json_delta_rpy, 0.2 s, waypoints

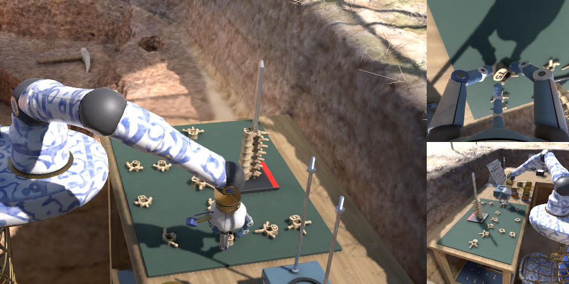R 491 -222 35, 15 31 -94, 40 85 35, 40, tips 0 -19 147, 28 16 147, -28 16 147. Base. Camera 47 -1475 1110, 25 82 -52, 96 -26 6

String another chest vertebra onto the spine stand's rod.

{"arm": {"position": {"x": 0.1, "y": -0.3, "z": -7.3}, "rotation": {"roll": -0.1, "pitch": -0.1, "yaw": 0.0}, "grip": 0.22, "thumb": {"thumb_x": 0.0, "thumb_y": 5.0, "thumb_z": 0.0}, "index": {"index_x": -4.6, "index_y": -2.7, "index_z": 0.0}, "middle": {"middle_x": 5.0, "middle_y": -3.0, "middle_z": 0.0}}, "base": {"forward": -0.1, "left": -0.1, "turn_left": 0.0}}
